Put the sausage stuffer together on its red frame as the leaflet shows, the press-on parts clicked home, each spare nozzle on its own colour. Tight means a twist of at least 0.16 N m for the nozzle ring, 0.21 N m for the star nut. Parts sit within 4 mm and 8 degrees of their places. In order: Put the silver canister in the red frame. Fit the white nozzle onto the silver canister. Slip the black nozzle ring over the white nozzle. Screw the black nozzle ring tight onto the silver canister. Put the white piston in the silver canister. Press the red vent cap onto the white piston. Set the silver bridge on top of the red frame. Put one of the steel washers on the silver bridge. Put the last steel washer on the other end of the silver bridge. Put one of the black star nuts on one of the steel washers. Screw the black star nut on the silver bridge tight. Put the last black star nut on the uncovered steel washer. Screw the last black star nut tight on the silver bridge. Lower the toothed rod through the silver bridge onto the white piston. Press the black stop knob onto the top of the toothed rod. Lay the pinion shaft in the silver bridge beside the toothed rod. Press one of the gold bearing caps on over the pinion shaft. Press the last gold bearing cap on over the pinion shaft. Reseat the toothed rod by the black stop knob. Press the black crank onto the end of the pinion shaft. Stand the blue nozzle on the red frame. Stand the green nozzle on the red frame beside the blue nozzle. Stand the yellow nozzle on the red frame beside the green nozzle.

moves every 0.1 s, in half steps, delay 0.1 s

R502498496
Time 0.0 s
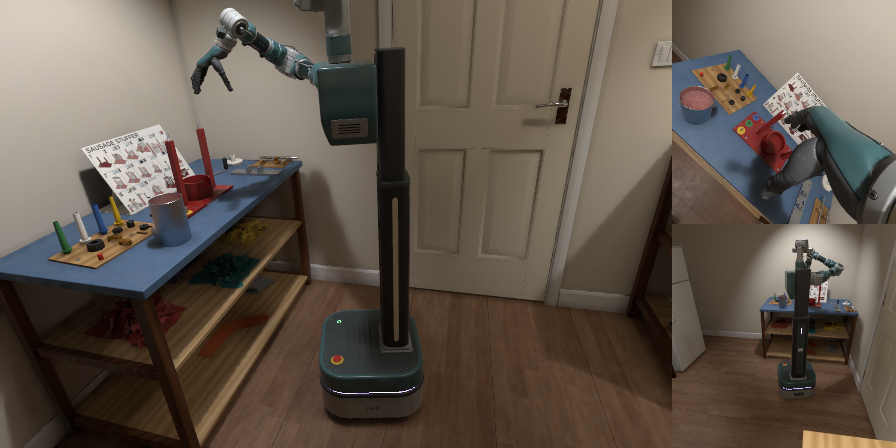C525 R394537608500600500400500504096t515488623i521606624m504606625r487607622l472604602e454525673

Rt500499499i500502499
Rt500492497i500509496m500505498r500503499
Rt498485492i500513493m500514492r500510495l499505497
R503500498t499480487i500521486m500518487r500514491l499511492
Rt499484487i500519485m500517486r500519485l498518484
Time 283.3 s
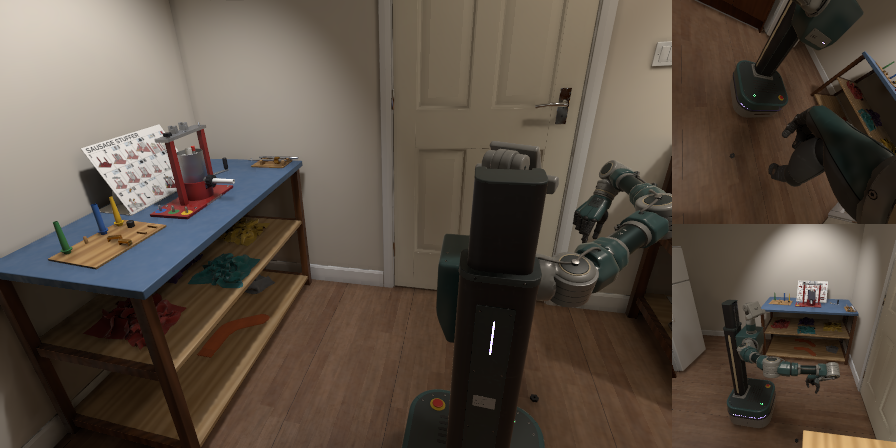C525 R698669543498600500415499447030t515516625i515578625m506544574r490540566l479539560e698621482

R499544499e500546503
R499538499e499542504
R499540499e499544504
R497542500e499546504
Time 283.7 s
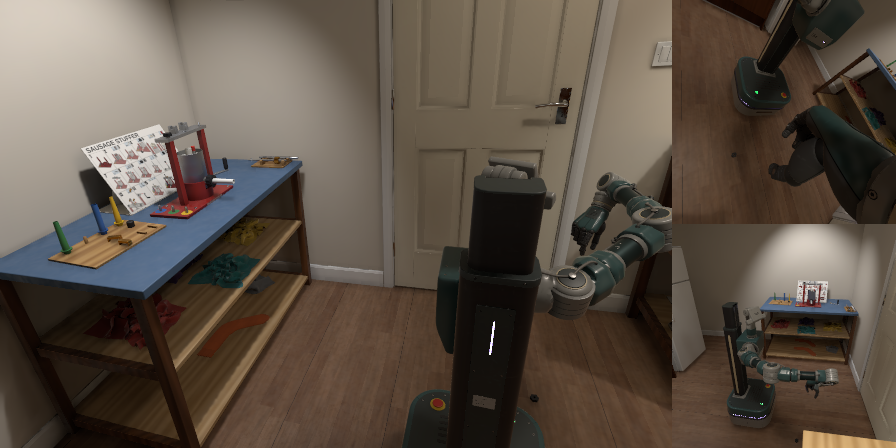C525 R698678543498600500415499447030t515516625i515578625m506544574r490540566l479539560e698630482

R497544500e500548503
R499538499e500542503
R499534499e499538501
R499534499e499540501
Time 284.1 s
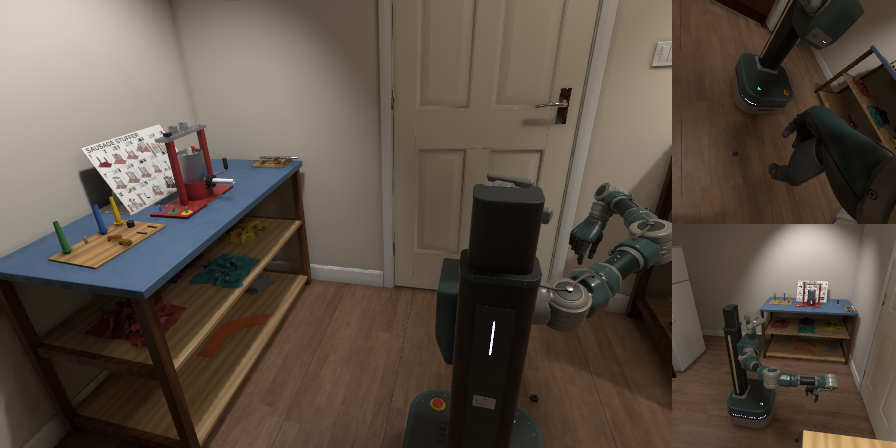C525 R698687543498600500415499447030t515516625i515578625m506544574r490540566l479539560e698639482

R499540499e500544503
R499538499e500542503
R499536499e499538501
R499538499e499540501
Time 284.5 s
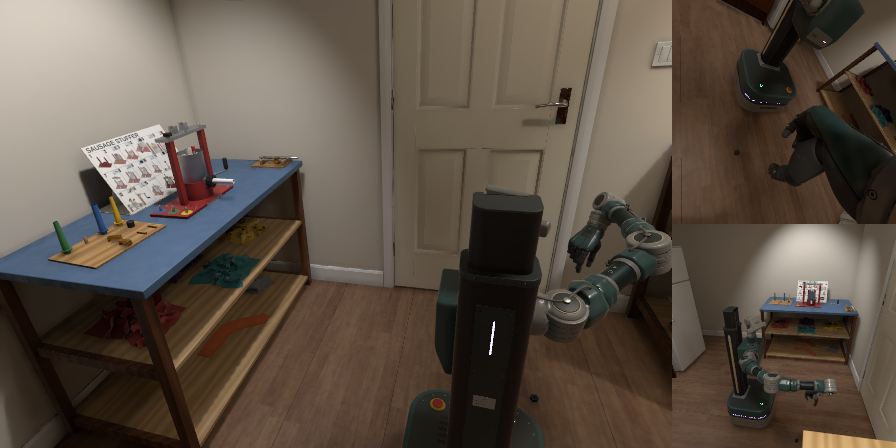C525 R698696543498600500415499447030t515516625i515578625m506544574r490540566l479539560e698647482

R497538500e499542501
R497536500e499542501
R499538499e499542501
R499540499e499542501
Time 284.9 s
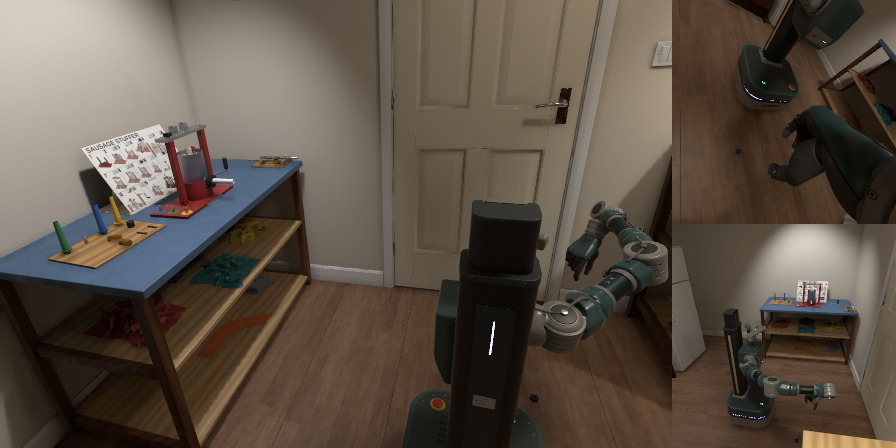C525 R698704543498600500415499447030t515516625i515578625m506544574r490540566l479539560e698656482

R499540499e500542503
R499534499e500540503
R499534499e499538501
R499536499e499540501
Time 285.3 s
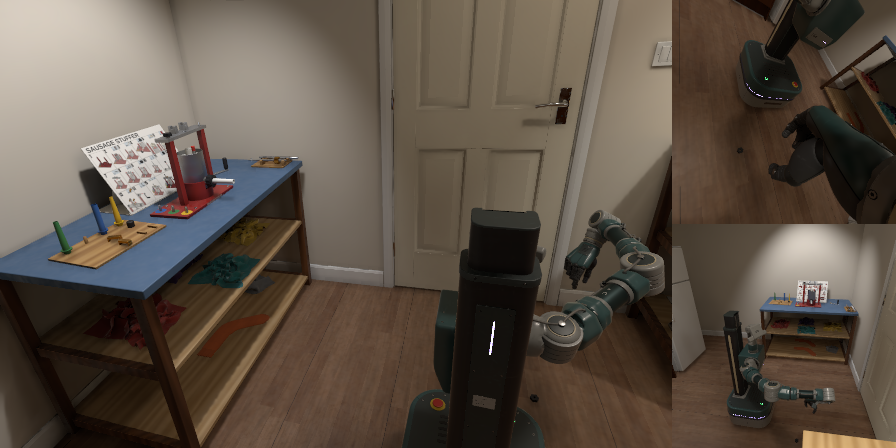C525 R698712543498600500415499447030t515516625i515578625m506544574r490540566l479539560e698664482

R497536500e499542501
R497530500e497540503
R499522499e497532503
R499512499
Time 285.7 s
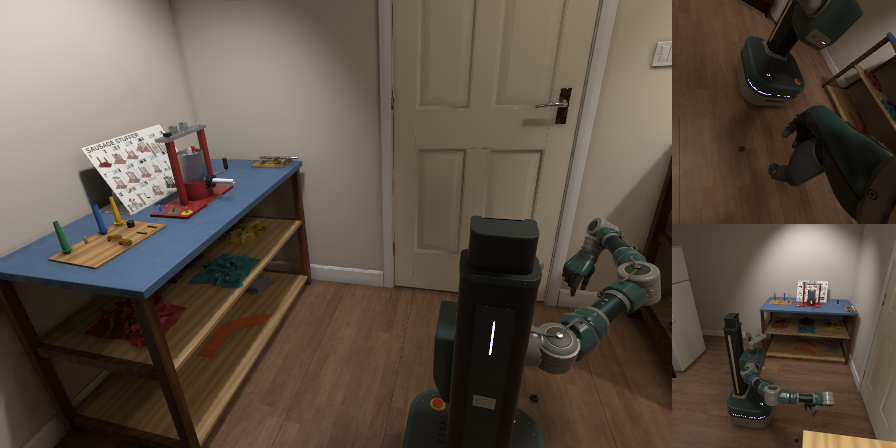C525 R698719543498600500415499447030t515516625i515578625m506544574r490540566l479539560e698672482

hold
hold
hold
hold
hold
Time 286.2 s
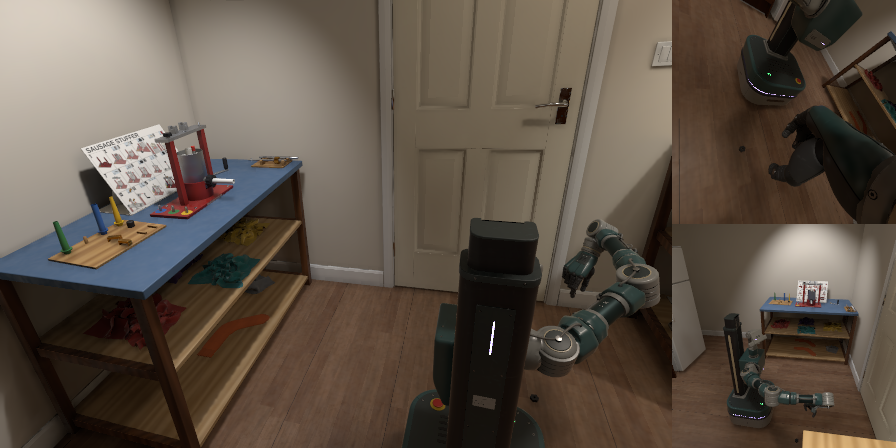C525 R698720543498600500415499447030t515516625i515578625m506544574r490540566l479539560e697674482

R493520496500502500500
R485544493500504500500
R477568489500506500500
R473582487501506499500e516528479
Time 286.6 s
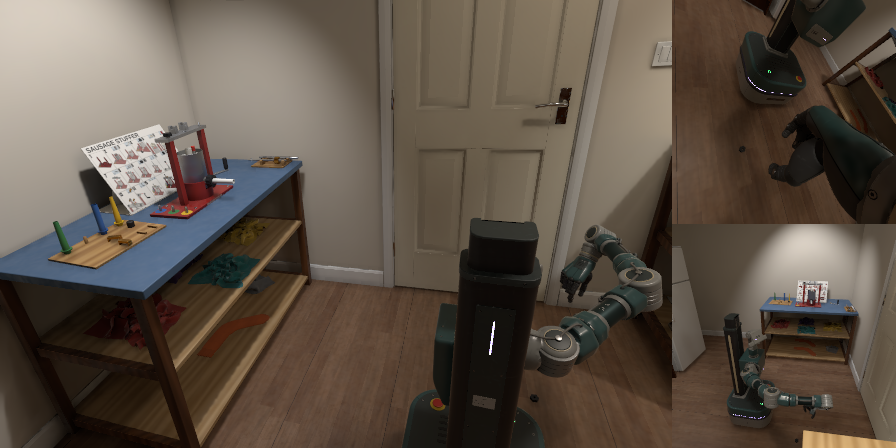C525 R696726542498600500414499449030t515516625i515578625m506544574r490540566l479539560e699676481

R472594486501508499500e514528483
R469596486500508500500
R469598486500508500500
R469596486501508501500
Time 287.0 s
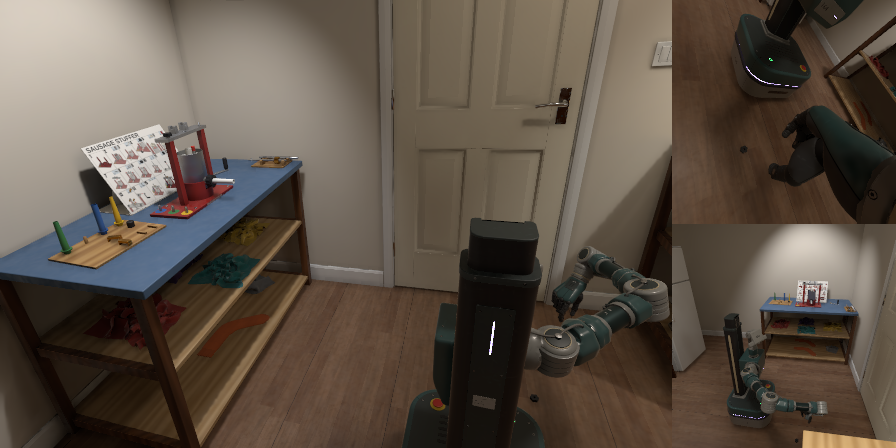C525 R690746540499600500411499454030t515516625i515578625m506544574r490540566l479539560e702682477

R469596486501508501500e504534493
R469596486501508499500
R469596486501508499500
R469596486501508501500
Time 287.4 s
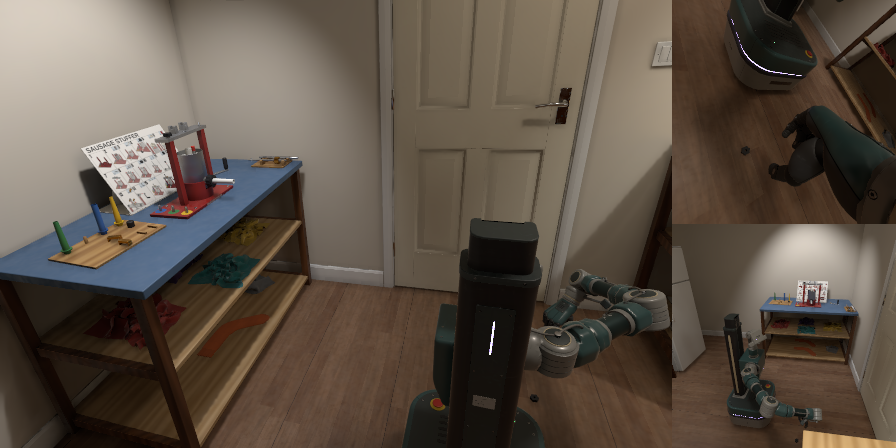C525 R683767537499600501409499459030t515516625i515578625m506544574r490540566l479539560e703690475

R470596487501508501500e496542507
R470596487501508499500e493536510
R470598484501508499500e491542511
R470598484501508499500e490550510
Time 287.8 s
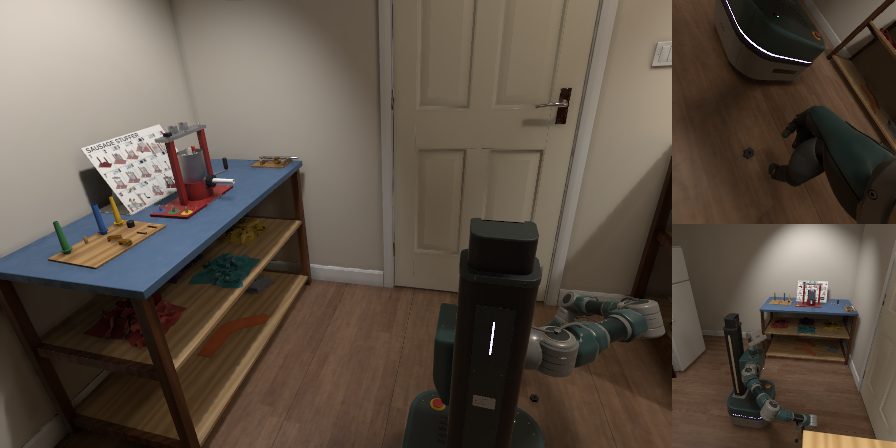C525 R677788534499600501406499465030t515516625i515578625m506544574r490540566l479539560e702698477

R473598487501508499500e486552514
R476596490503506500500e481554518
R485594493501504501500e476558521
R490588496e473558521
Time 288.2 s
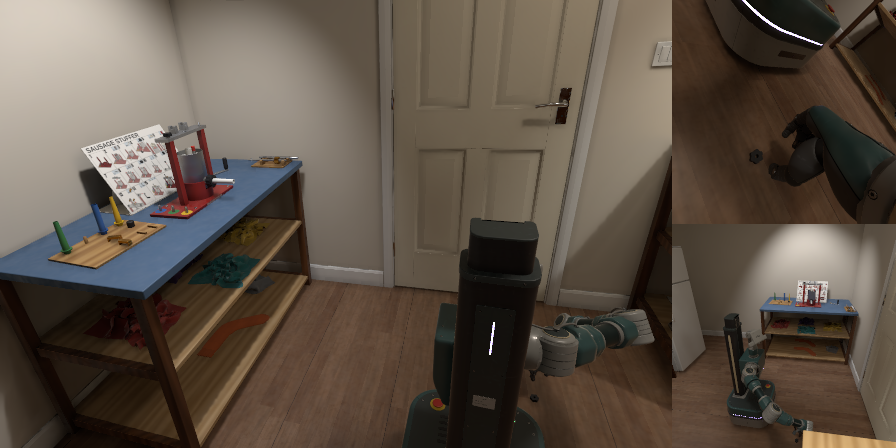C525 R672809532499600501405499470030t515516625i515578625m506544574r490540566l479539560e699709480

R494570497501502499500
R497550497
R500526500
hold
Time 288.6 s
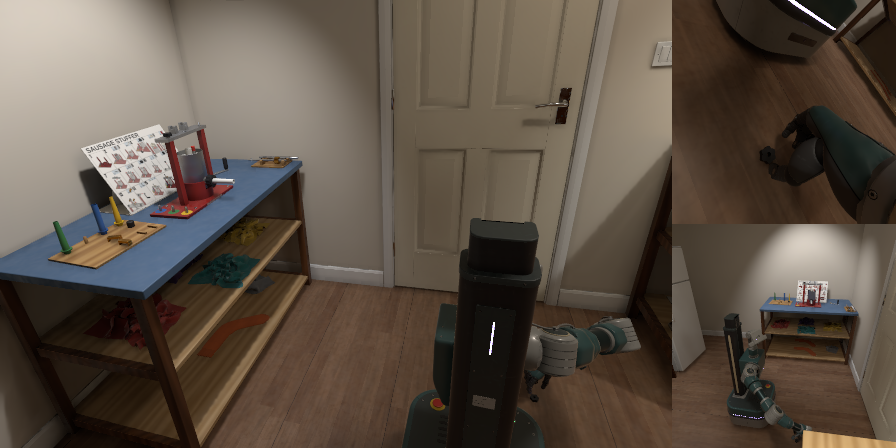C525 R671823532499600501404499471030t515516625i515578625m506544574r490540566l479539560e694719483

hold
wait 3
R501498501
R503498503
hold
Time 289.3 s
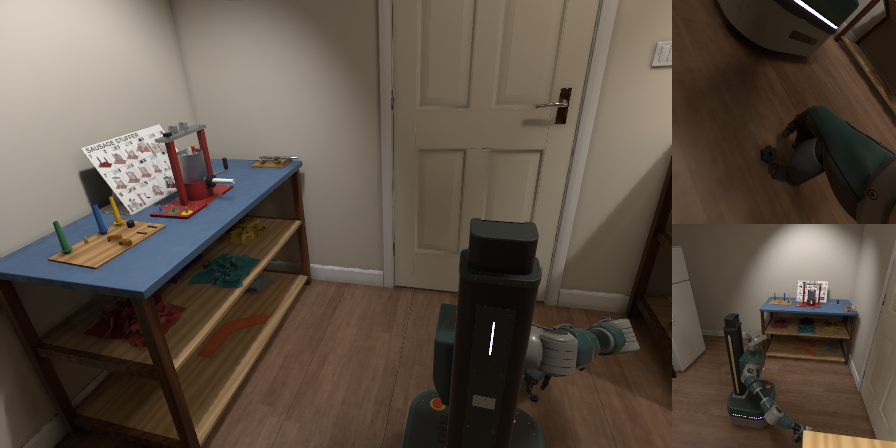C525 R671824532499600502404500471030t515516625i515578625m506544574r490540566l479539560e694720483

hold
R499514501
R499530501
R497542500
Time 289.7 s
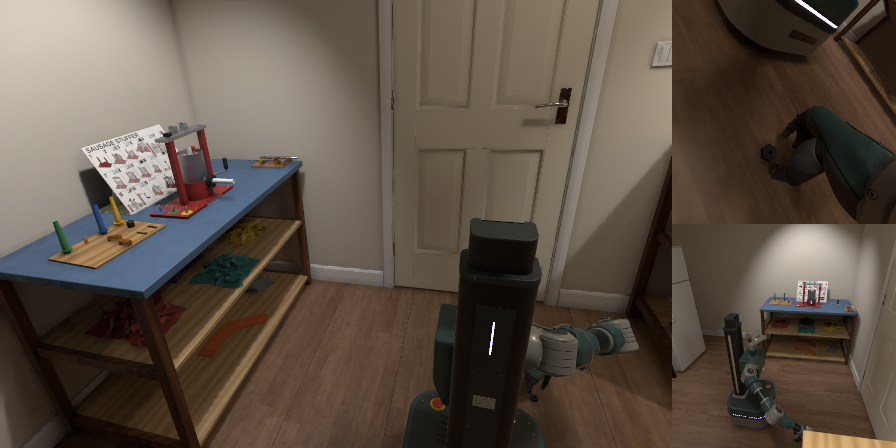C525 R671824532499600502404500471030t515516625i515578625m506544574r490540566l479539560e693721484

R497542500500500500500
R497536500
R500526500
R500512500
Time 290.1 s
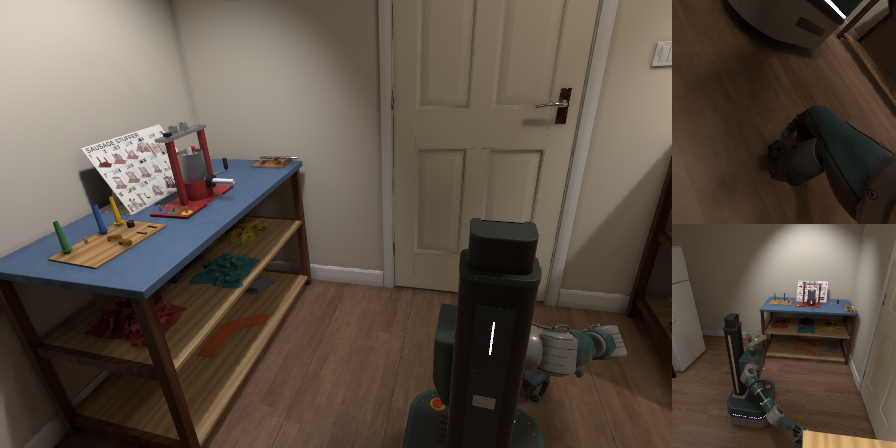C525 R671833532499600501404499471030t515516625i515578625m506544574r490540566l479539560e688728486

hold
hold
Rt500504500i500498500
Rt500506500i500495500
Rt500506500
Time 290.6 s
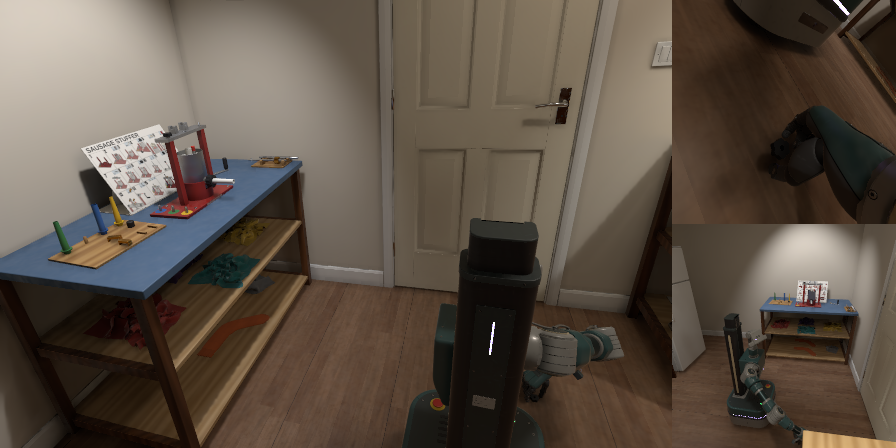C525 R671835533499600501404499471028t515517625i515577625m506544574r490540566l479539560e687729486

Rt500505500i500495500
Rt500505500i500496500
Rt500505500i500496500
Rt500505500i500495500
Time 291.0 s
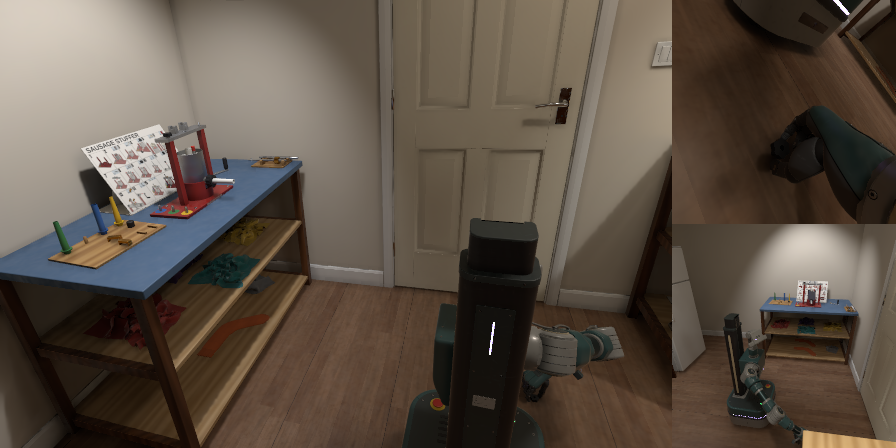C525 R671835533499600501404499471020t515522625i515571625m506543574r490540566l479539560e687729486

Rt500506500
Rt500506500i500495500
Rt500507499i500495500
Ri500496499
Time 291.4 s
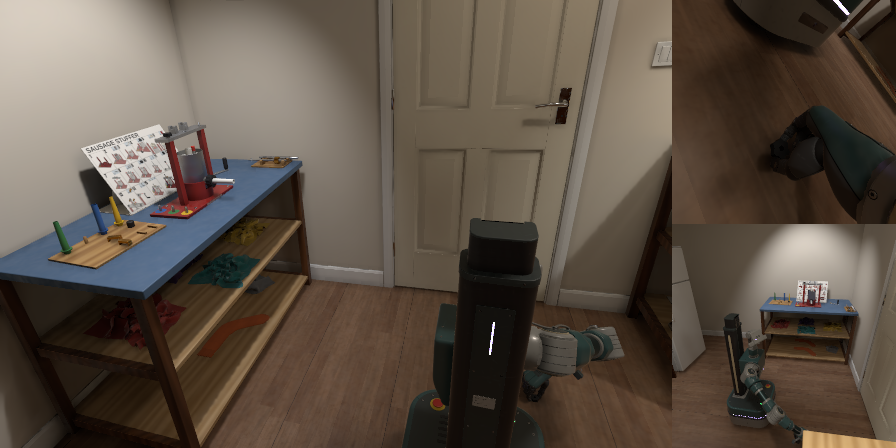C525 R671835533499600501404500471015t515526625i515567626m506543574r490540566l479539560e687729486

Rt501513496i501490497m500500498r500500498l500500498
Rt502519494i503483494m500500497r500500497
Rt502520494i503482494m500500497l501500497
Ri503482494m500500497r500500497
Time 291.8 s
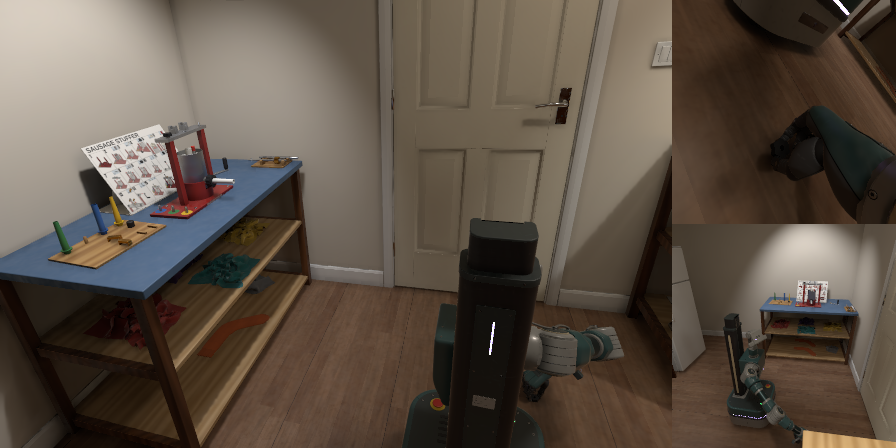C525 R671835533499600501404499471012t515528624i516566625m506544572r490540564l479539558e687729486

Ri502482494m500500497r500500497l501501497
Rm500500497
Rt502520494m500500497r500500497l500500498
Rm500500497l500500498
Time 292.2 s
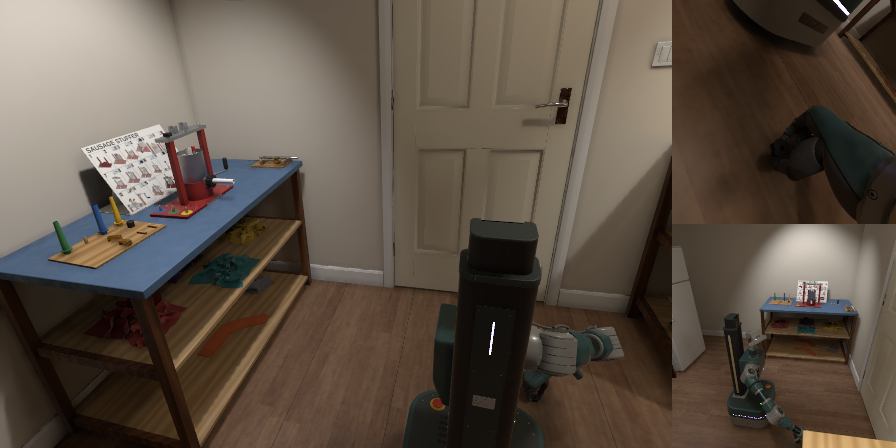C525 R671835533499600501404499471012t515528625i516566625m506544568r490540561l479540555e687729486

Rm500500497r500501497l500500498
hold
R501496499m500500497r500501498l500501498
R501478499e510482501
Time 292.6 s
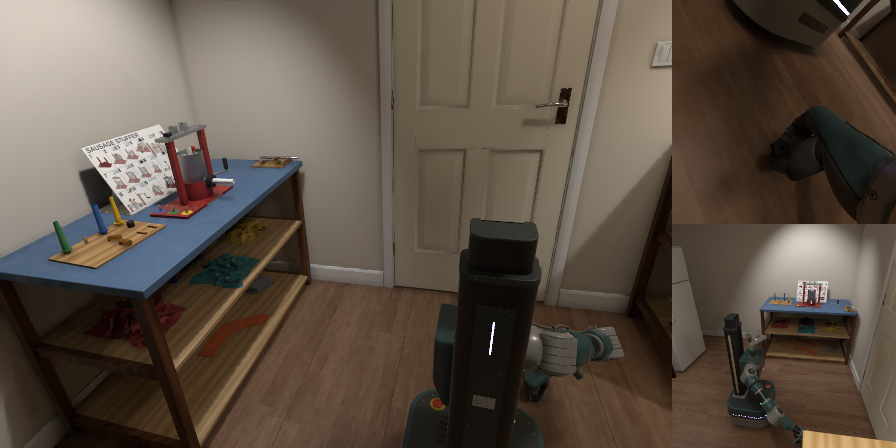C525 R671835532499600501404499471012t515528624i515566625m506544565r490541558l479540553e687729486

R500460500e520466497
R500452500m500501499r500501499l500501499
R499456499
R500472500
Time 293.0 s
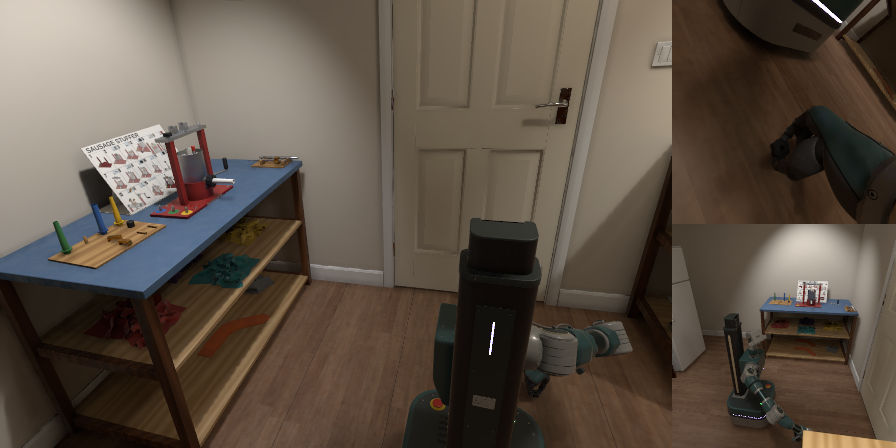C525 R671827532499600502404499471012t515528624i515566625m506544563r490542556l478541551e691724485

R500488500
hold
hold
R504478501500498500500
R510452504
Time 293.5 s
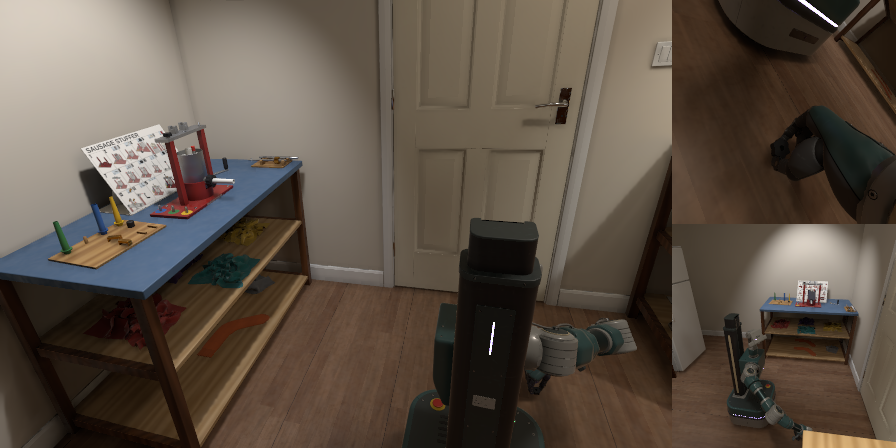C525 R671825532499600501404499471013t515528624i515566625m506545563r490542556l478542551e693721484

R514428509500496500500e520454495
R517414509500494500500e521446496
R518404510500494500500
R521402510499494499500
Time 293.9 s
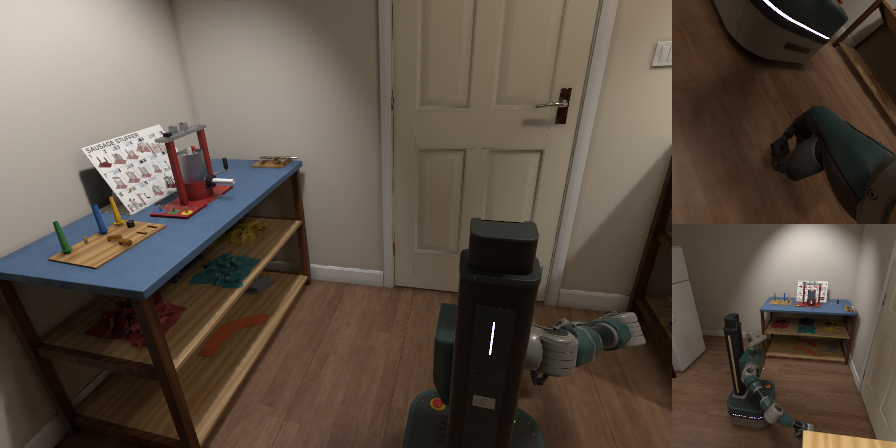C525 R673811534499600502405499468012t515528624i515566625m506545563r490542556l478542551e697712482

R521402510497494500500
R518402510499494501500e513454487
R518400510500494500500e511450486
R520400511500494500500e507452493
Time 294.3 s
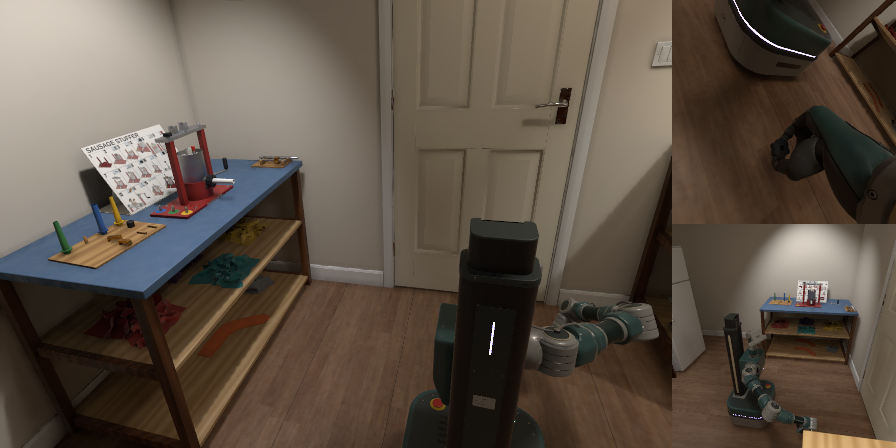C525 R678791536499600501407499463012t515528624i515566625m506545563r490542556l478542551e701701478

R521402510499494499500
R520402509499494499500
R518402510500494500500
R518402510499494501500e499464501
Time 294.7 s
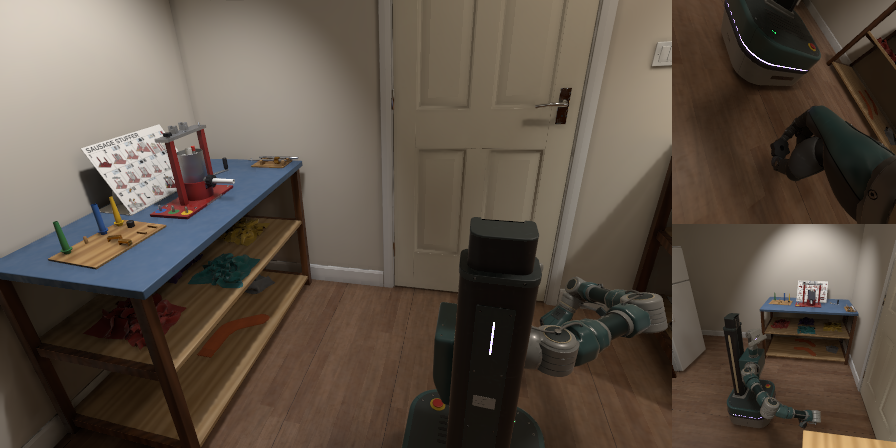C525 R682770538499600501409500459012t515528624i515566625m506545563r490542556l478542551e703692476

R520402511499494501500e496462504
R520402511499494499500e494464506
R518400510499494499500e493464507
R518402510499494499500e490464510
